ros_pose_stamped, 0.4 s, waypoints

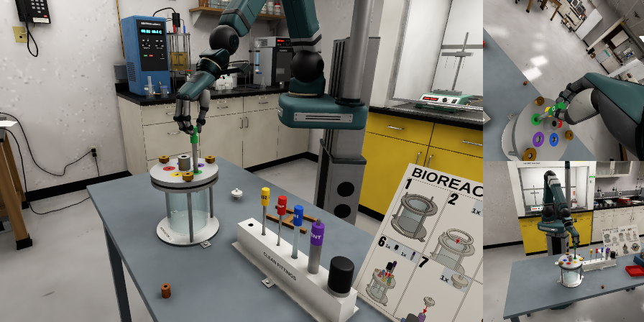R 378 425 305, 3 2 -100, 61 79 3, 10, tips 16 35 124, 24 60 125, 7 60 126. Base. Camera 206 1105 478, 7 -93 -35, -100 -8 1
pose: {position: {x: 0.3782, y: 0.4245, z: 0.3048}, orientation: {x: 0.325, y: 0.946, z: 0.014, w: 0.009}}
gripper: {position: 0.0102}
thumb: {thumb_x: 0.0158, thumb_y: 0.0350, thumb_z: 0.1244}
index: {index_x: 0.0238, index_y: 0.0603, index_z: 0.1247}
middle: {middle_x: 0.0067, middle_y: 0.0600, middle_z: 0.1256}
base: {forward: 0.0000, left: 0.0000, turn_left: 0.000}

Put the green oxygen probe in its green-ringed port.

pose: {position: {x: 0.3776, y: 0.4238, z: 0.2467}, orientation: {x: 0.320, y: 0.947, z: 0.009, w: 0.010}}
gripper: {position: 0.0000}
thumb: {thumb_x: 0.0169, thumb_y: 0.0528, thumb_z: 0.1184}
index: {index_x: 0.0223, index_y: 0.0525, index_z: 0.1220}
middle: {middle_x: 0.0060, middle_y: 0.0502, middle_z: 0.1216}
base: {forward: 0.0000, left: 0.0000, turn_left: -0.001}
